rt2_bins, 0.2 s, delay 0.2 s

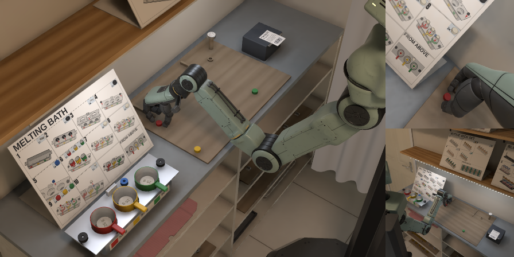R 655 -278 27, 0 0 -100, 91 -42 0, 17, tips 20 31 149, 20 81 150, 8 52 90, -14 48 80. Base. Camera 479 1081 1422, 3 -69 -72, -100 -4 0

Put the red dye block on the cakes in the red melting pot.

0 128 128 128 128 128 128 238 128 130 128 129 126 128 128 128 128 128 128 128 128 128 128
